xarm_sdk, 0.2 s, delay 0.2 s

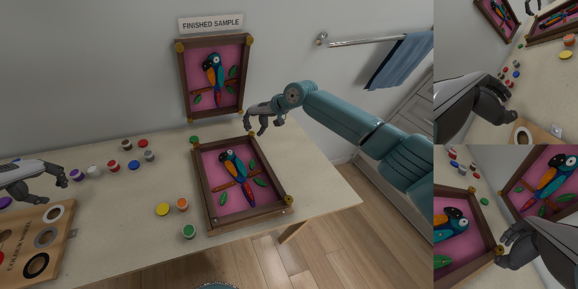R 647 -139 89, -1 1 -100, 70 71 0, 31, tips 14 24 125, 24 68 125, 6 70 126. L 376 422 133, 1 -1 -100, -94 34 -1, 30, tips 15 -24 124, 24 -70 125, 6 -69 125. Base. Head 0 49. Camera 165 0 554, 66 0 -75, 0 -100 0
right.set_servo_cartesian([646.5, -138.7, 89.4, -180.0, -0.9, 135.3])
right.set_gripper_position(270)
right.move_thumb(14.1, 23.6, 124.6)
right.move_index(23.9, 68.0, 125.4)
right.move_middle(6.3, 70.3, 125.8)
left.set_servo_cartesian([376.5, 422.2, 132.5, -179.6, -0.3, -109.7])
left.set_gripper_position(269)
left.move_thumb(14.8, -24.0, 124.4)
left.move_index(23.6, -69.6, 125.4)
left.move_middle(6.5, -69.2, 124.9)
base.move(0.0, 0.0, 0.0)
head.move(0.0, 48.6)

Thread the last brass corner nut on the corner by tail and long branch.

right.set_servo_cartesian([578.7, -182.2, 114.3, -180.1, -0.6, 136.5])
right.set_gripper_position(277)
right.move_thumb(14.3, 22.9, 124.6)
right.move_index(23.8, 68.6, 125.5)
right.move_middle(6.3, 70.8, 125.7)
left.set_servo_cartesian([359.8, 517.3, 123.8, -179.7, -0.1, -88.1])
left.set_gripper_position(268)
left.move_thumb(14.1, -23.5, 124.4)
left.move_index(23.6, -70.1, 125.3)
left.move_middle(6.5, -69.8, 124.9)
head.move(-0.1, 48.6)
